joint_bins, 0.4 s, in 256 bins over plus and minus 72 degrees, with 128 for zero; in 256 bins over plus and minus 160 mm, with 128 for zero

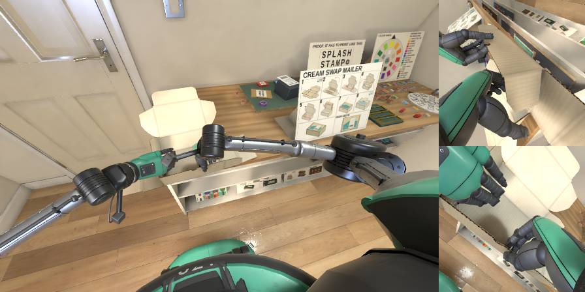R joints 57 38 -73 124 33 -90 67, 395 -43 859, -15 -6 -99, 98 15 -16, 0, tips 16 38 124, 22 51 125, 5 50 125, -13 48 122, -28 49 109. L joints 25 59 -49 128 30 -36 -44, 456 110 856, 78 6 -62, 1 99 11, 81, tips 15 1 125, 21 -94 126, 4 -94 126, -12 -95 122, -28 -95 107. Torso joints 261. Base. Head -14 45. Camera 124 -20 1308, 61 -17 -78, -24 -97 3

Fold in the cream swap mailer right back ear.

127 128 128 129 127 125 132 0 128 128 128 128 128 128 128 128 128 128 128 128 128 128 128 128 128 128 129 128 128 128 214 128 128 128 128 128 128 128 128 128 128 128 128 128 128 128 128 128 128 128 128 128
